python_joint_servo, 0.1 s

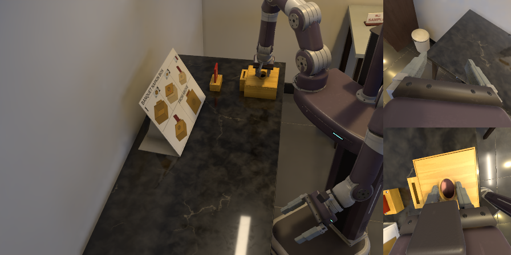R joints 90 29 35 112 45 -22 -4, -2 -552 91, -27 -33 -90, -75 66 -2, 43. L joints 24 -5 83 83 127 43 22, 483 241 173, 80 -25 -55, -26 -96 6, 94. Torso joints 801. Base. Camera 1051 730 1226, -33 -66 -67, -87 49 -5
right.servo_j([1.578, 0.508, 0.611, 1.953, 0.780, -0.392, -0.069])
right.gripper.move(0.043)
left.servo_j([0.414, -0.094, 1.455, 1.450, 2.221, 0.756, 0.386])
left.gripper.move(0.094)
torso.move(0.801)
base.move(0.000, 0.000, 0.000)

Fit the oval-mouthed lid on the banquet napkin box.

right.servo_j([1.576, 0.520, 0.611, 1.944, 0.783, -0.393, -0.071])
right.gripper.move(0.026)
left.servo_j([0.414, -0.094, 1.455, 1.450, 2.222, 0.756, 0.385])
